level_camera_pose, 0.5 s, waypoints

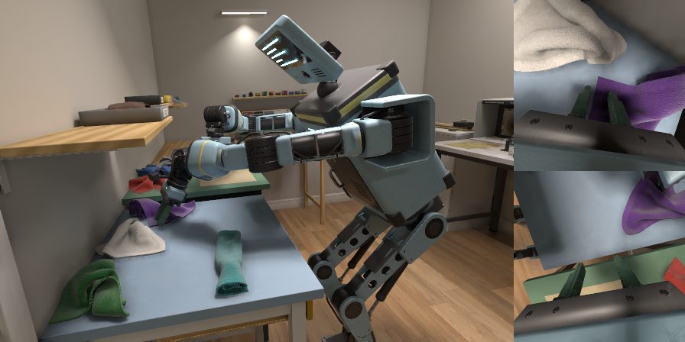R -173 273 1116, -5 97 -23, -98 -9 -19, 54. L -338 383 908, -47 86 -19, -46 -5 89, 32. Base. Camera 1162, -1 25 97, 100 5 0
R457568529495597477402491481054 L416596477453586481454495589032 B500500500

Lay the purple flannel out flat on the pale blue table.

L415596477
